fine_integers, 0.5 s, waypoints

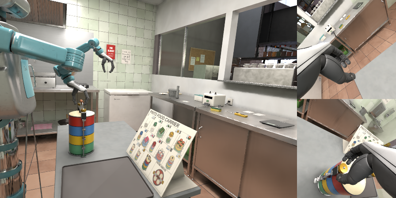R 379 24 1057, 0 0 -100, 89 -47 0, 41, tips 15 19 124, 24 74 126, 6 75 126. L 598 251 1257, 0 0 -100, -100 0 0, 28, tips 15 -25 125, 21 -68 126, 4 -69 125. Base. Camera 273 -1104 1279, 45 88 -16, 89 -45 6
37875,2393,105685,-26861,-16223,18,4054,1518,1881,12435,2400,7407,12559,644,7464,12556,59825,25059,125745,-22182,22235,-2,2822,1453,-2516,12454,2069,-6824,12558,417,-6852,12548,0,0,0

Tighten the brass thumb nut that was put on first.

37861,2383,105402,-17444,-26065,44,3345,1524,2320,12421,2399,7142,12558,645,7131,12549,59819,25021,125754,-22181,22231,4,2838,1468,-2475,12454,2066,-6830,12556,421,-6872,12545,-48,-34,2
